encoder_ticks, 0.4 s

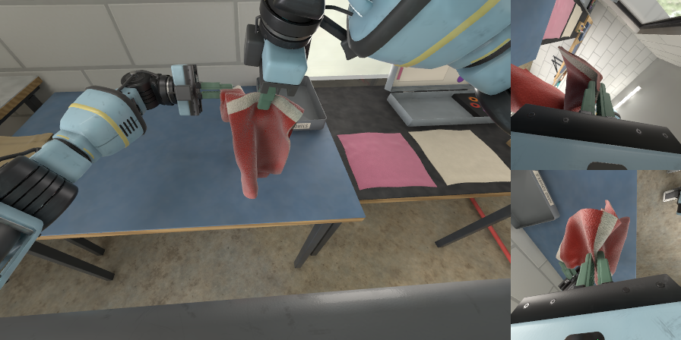R joints 121 22 -69 103 85 -100 -9, 496 -42 1121, 30 15 -94, -96 4 -29, 7. L joints 93 19 -60 48 -31 71 25, 645 30 1052, -7 -100 0, 38 -2 92, 5. Torso joints 425. Base. Head -4 52. Camera 179 -5 1326, 62 -4 -79, -7 -100 0
3422,2303,1259,3220,3014,914,1941,7,3109,2261,1368,2593,1697,2853,2330,5,425,0,0,2048,2004,2638

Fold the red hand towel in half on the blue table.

3420,2307,1259,3234,3008,919,1946,4,3134,2258,1402,2602,1666,2840,2197,0,425,0,0,2048,2003,2636
